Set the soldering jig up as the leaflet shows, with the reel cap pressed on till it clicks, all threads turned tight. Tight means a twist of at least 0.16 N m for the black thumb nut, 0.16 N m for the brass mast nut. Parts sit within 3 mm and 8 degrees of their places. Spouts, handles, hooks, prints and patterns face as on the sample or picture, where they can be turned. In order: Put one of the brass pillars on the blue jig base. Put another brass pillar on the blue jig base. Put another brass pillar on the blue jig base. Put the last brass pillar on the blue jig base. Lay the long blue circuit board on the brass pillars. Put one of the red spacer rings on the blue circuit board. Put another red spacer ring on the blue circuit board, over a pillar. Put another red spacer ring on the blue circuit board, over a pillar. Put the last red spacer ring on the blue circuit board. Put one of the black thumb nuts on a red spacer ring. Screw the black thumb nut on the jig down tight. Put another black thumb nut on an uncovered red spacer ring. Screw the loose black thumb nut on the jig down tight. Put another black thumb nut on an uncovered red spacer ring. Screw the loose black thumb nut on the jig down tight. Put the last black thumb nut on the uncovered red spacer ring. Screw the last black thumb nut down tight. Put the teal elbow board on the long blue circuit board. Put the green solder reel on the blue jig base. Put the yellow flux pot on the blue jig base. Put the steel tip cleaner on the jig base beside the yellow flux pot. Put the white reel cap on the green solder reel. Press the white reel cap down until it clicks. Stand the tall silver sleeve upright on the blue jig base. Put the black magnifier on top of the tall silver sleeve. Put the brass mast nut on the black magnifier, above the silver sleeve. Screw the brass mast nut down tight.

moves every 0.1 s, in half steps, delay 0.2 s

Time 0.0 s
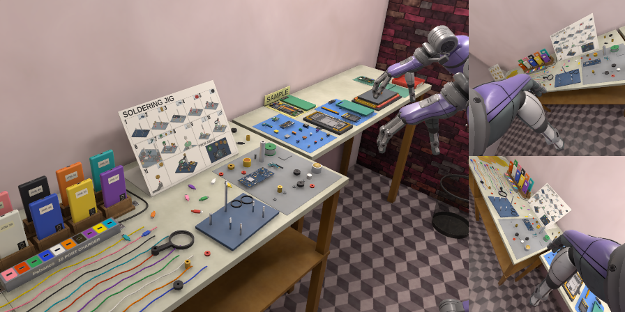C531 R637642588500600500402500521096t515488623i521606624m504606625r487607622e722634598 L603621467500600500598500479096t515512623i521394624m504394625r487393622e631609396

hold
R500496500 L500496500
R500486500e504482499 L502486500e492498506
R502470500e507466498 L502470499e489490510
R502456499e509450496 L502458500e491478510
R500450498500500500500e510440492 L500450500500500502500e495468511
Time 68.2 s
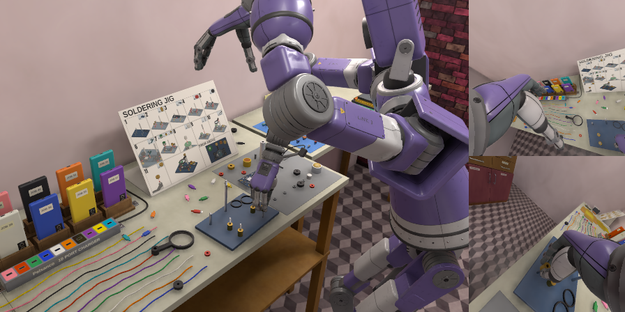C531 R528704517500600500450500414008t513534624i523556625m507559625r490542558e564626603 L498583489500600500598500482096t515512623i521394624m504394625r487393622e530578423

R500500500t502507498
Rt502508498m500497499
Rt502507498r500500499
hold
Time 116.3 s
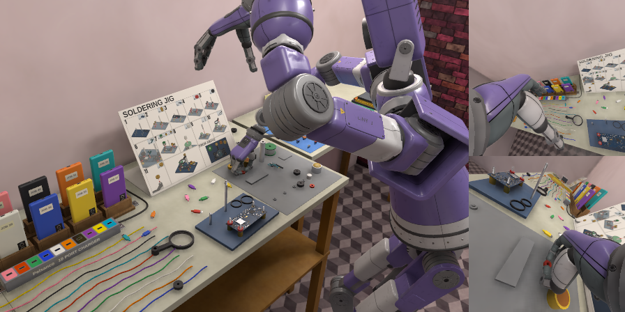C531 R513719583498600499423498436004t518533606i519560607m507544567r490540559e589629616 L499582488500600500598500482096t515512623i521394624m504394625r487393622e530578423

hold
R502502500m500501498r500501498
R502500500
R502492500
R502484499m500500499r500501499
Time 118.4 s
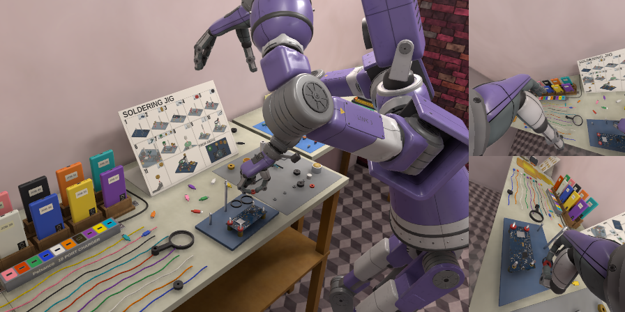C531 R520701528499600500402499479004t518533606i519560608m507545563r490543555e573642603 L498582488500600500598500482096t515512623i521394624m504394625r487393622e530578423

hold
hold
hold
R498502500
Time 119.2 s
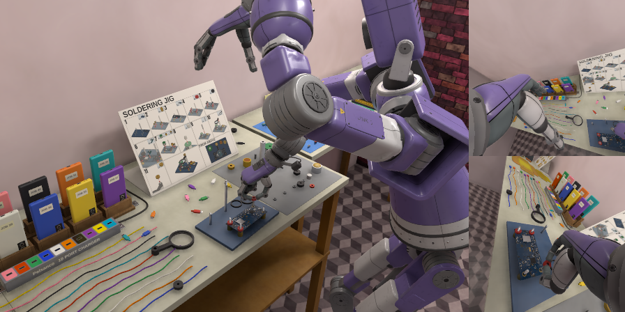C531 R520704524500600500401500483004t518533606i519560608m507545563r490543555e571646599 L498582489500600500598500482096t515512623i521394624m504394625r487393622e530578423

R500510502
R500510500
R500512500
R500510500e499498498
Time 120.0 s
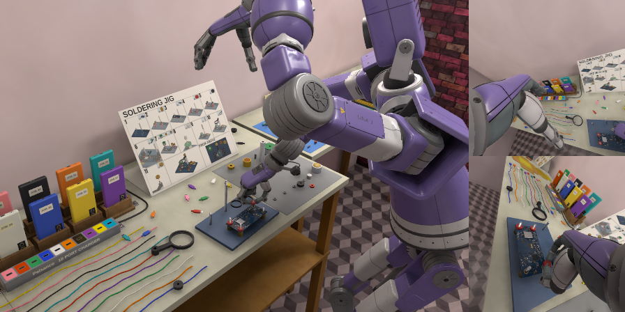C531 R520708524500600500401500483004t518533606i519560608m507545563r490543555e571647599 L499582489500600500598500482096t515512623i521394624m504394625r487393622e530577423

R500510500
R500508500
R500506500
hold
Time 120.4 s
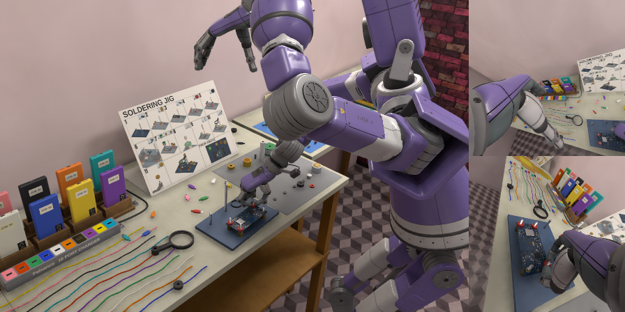C531 R520710524500600500401500483004t518533606i519560608m507545563r490543555e572648598 L499582489500600500598500482096t515512623i521394624m504394625r487393622e530578423

hold
Rt501508496i501491495
Rt500503498i500496498
Rt500499500i500501500
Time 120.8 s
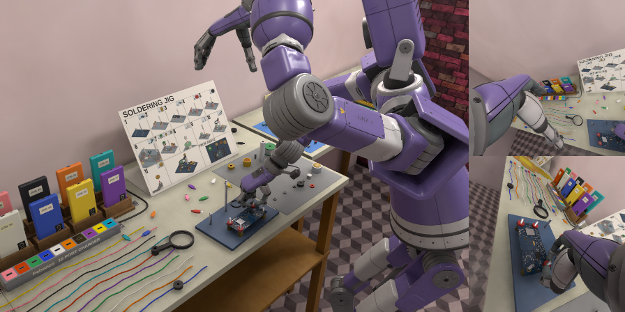C531 R520711524500600500401500483004t518533606i519560608m507545563r490543555e572648598 L499582489500600500598500482096t515512623i521394624m504394625r487393622e530578423

hold
Rt500498500i501502500
Rt500497501i500502500
Rt500496500i500504500
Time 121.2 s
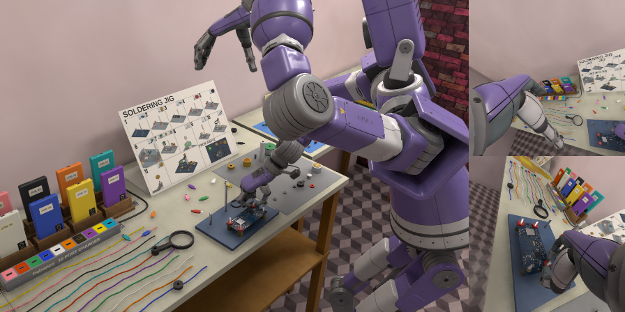C531 R520711524500600500401500483006t518532606i519561608m507545563r490543555e572648598 L499582489500600500598500482096t515512623i521394624m504394625r487393622e530578423

R500498500i499504500m500499502r500499502
hold
Rm500499504r500499504
Rm500500506r500499505
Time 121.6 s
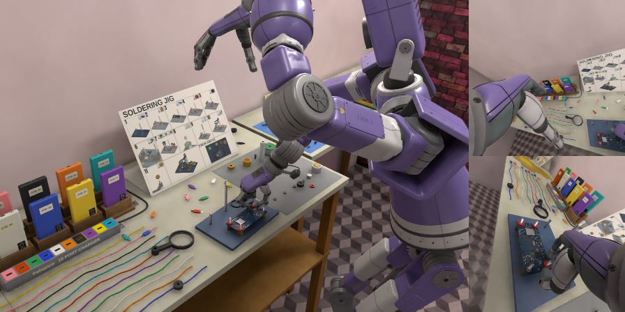C531 R520711524500600500401500483011t518528606i518565608m507544564r490542556e572648598 L499582489500600500598500482096t515512623i521394624m504394625r487393622e530578423

Rm500500506r500499506
Rm500500506r500499505
R502484500500498500500i499500500m500500504r500499504
R503464503500496500500
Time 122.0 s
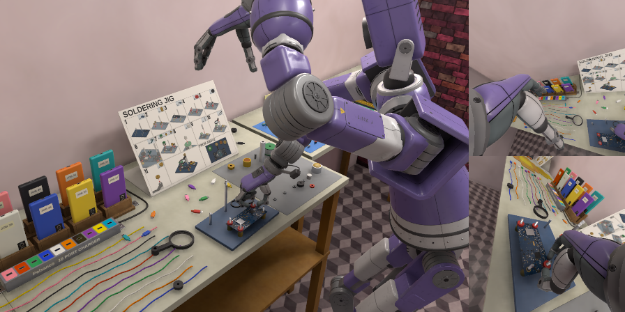C531 R520711524500600500401500483012t518528606i518566608m507544570r490541562e572648598 L499582489500600500598500482096t515512623i521394624m504394625r487393622e530578423

R519454517500484500500t499500500m499500502
R541460535500472500500r500500501
R556474548500466500500
R565490555500462498500e571444562
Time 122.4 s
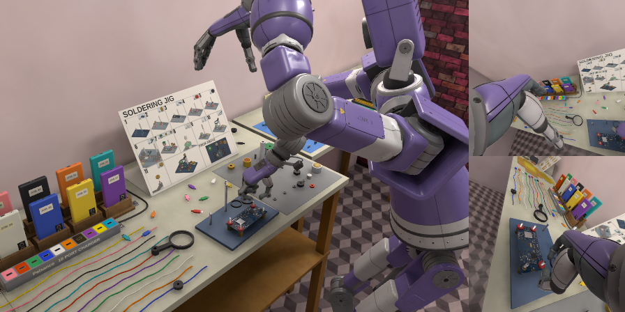C531 R523704526500600500403500475012t518528606i517566608m506543574r490540565e573645601 L498582488500600500598500482096t515512623i521394624m504394625r487393622e530578423

R567502555500460498500e577444557
R567508555499462498500e579448548
R569512556499462498500
R567514553500462500500
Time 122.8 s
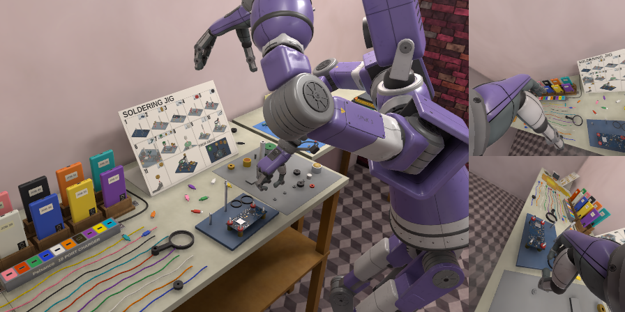C531 R538702539500600500415500447012t517528606i517566608m506543574r490540566e591632616 L498583489500600500598500482096t515512623i521394624m504394625r487393622e530578423

R569514554500460500500
R569516554500460498500
R566516553500462498500
R567518553500462500500
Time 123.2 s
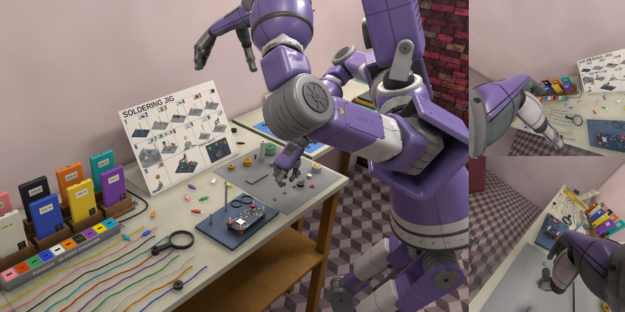C531 R550705549500600500430500429012t517528606i517566608m506543574r490540566e604625621 L499582489500600501598500482096t515512623i521394624m504394625r487393622e530578423

R568520551500460500500
R566522549500460500500
R556522540500466500500
R542520529500476500500
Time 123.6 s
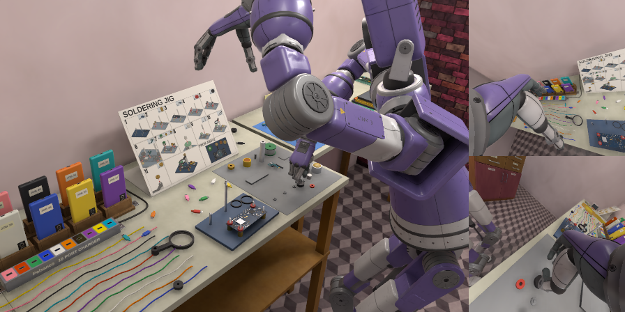C531 R564708559500600500452500412012t517528606i517566608m506543574r490540566e617618622 L499582489500600500598500482096t515512623i521394624m504394625r487393622e530578423

R523514514500486500500
hold
hold
hold
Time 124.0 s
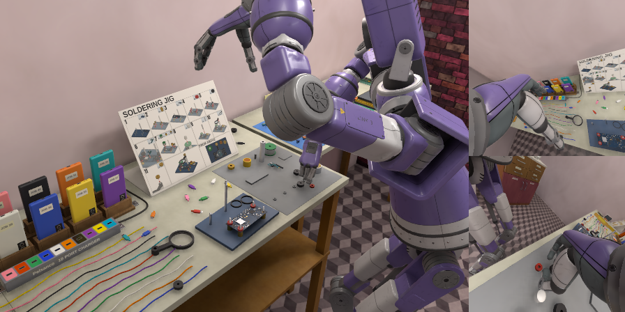C531 R572712564499600500465500406012t517528606i517566608m506543574r490540566e623616622 L499582489500600500598500482096t515512623i521394624m504394625r487393622e530578423

R504512499498498500500
R509524496
R509528496498500500500
R505524497
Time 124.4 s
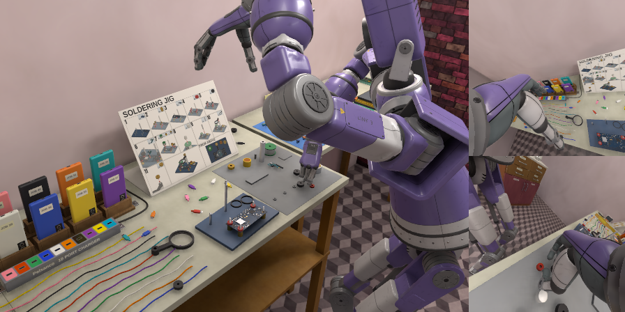C531 R572713564500600499466499406012t517528606i517566608m506543574r490540566e622616622 L499582489500600500598500482096t515512623i521394624m504394625r487393622e530578423

R502522499
R500520500
R500512500
hold
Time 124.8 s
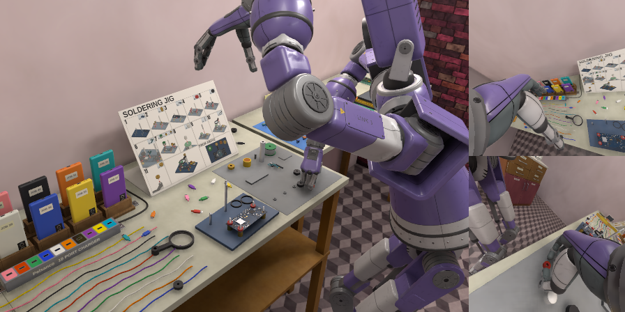C531 R573718564500600499466499406012t517528606i517566608m506543574r490540566e619618622 L499582489500600500598500482096t515512623i521394624m504394625r487393622e530578423

R500504502t500504501i500496501
hold
hold
Rt500503500i500495500
hold
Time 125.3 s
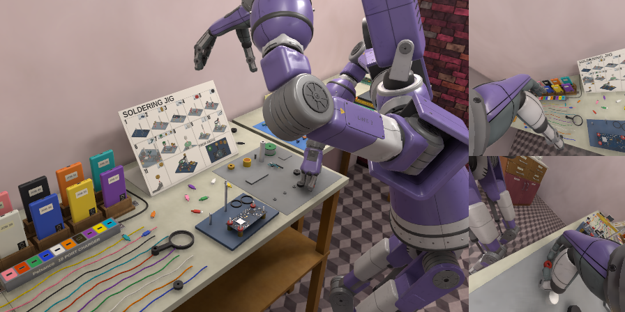C531 R573719564500600499466499406008t517530606i518563607m506543574r490540566e618619622 L499582488500600500598500482096t515512623i521394624m504394625r487393622e530578423

Rt500502500
Rt500500499i500498499
Rt501504498i501495498m500500497r500501498
Rt502508496i502491496r500500497
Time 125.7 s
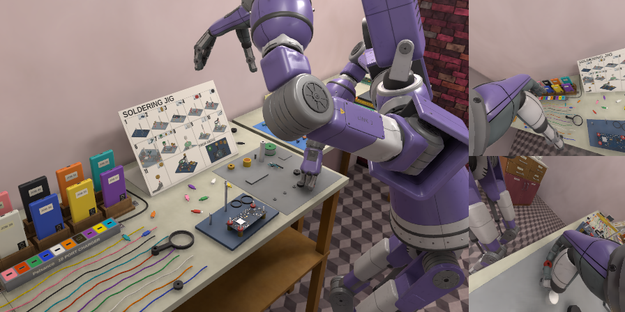C531 R573719564500600498466498406005t517532606i518561607m506543574r490540566e618619622 L499582488500600500598500482096t515512623i521394624m504394625r487393622e530578423

Rt502509496i502491496m501500497
Rt501510496i502490496m501500497r500500497
Ri501490496m500500497r500500497
Rm500500497
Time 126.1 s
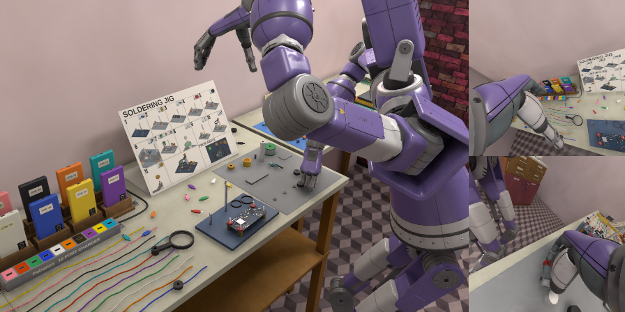C531 R573719563500600498466498406004t519533605i519560607m506543571r490540563e618619622 L498582488500600500598500482096t515512623i521394624m504394625r487393622e530578423

Rm500500497r500500497
Rm500500497
hold
Ri502489495m500500497r500501498
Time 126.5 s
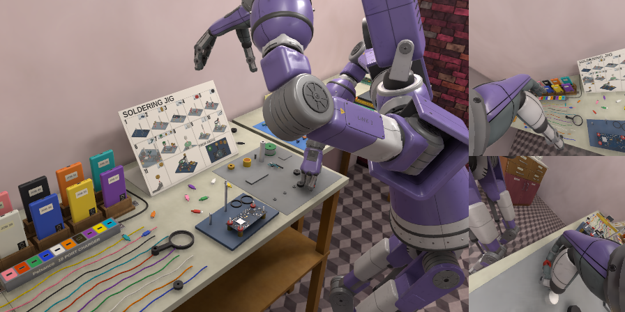C531 R573719563500600498466498406003t518533606i518560607m507543567r490540560e618619622 L499582488500600500598500482096t515512623i521394624m504394625r487393622e530578423

hold
R501502502
R501500502t500509496m500501499r500501498
R500494502
R500488500
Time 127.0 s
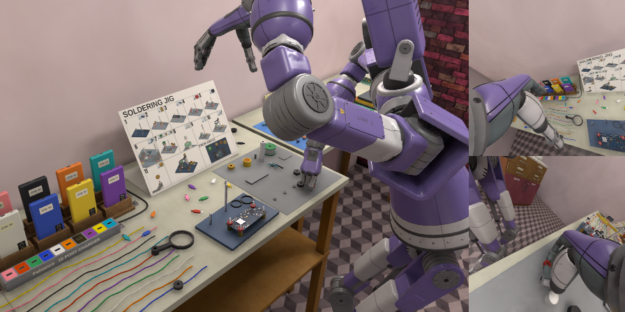C531 R573719564500600498466498406003t518533606i518560608m507543564r490541557e618619622 L499582488500600500598500482096t515512623i521394624m504394625r487393622e530578423

R493478494
R483470484500502500500
R465466465500504500500
R444466443500506500500
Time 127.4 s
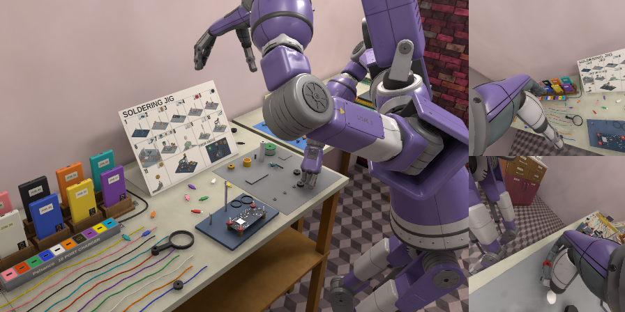C531 R573716563500600499466499406004t518533606i518559608m506544563r490542556e620618622 L499582489500600500598500482096t515512623i521394624m504394625r487393622e530578423

R429470427500508500500e417518496
R423472420500510500500
R421474417500510500500
R420476415500510498500
